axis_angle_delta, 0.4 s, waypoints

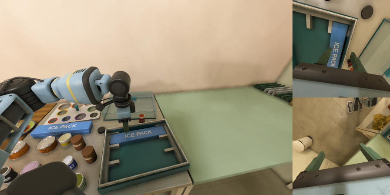R 340 -369 336, 0 0 -100, 0 100 0, 110. L 462 292 92, 4 4 -100, 75 66 6, 60. Base. Head 30 32. Camera 212 44 450, 74 42 -53, 49 -87 0

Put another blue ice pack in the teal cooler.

right position: 0.0 0.0 0.1; rotation: -0.54 -0.82 0.17 0.1
left position: -6.8 14.8 -0.7; rotation: -0.28 0.54 -0.80 2.6
base: 0.0 0.0 0.0
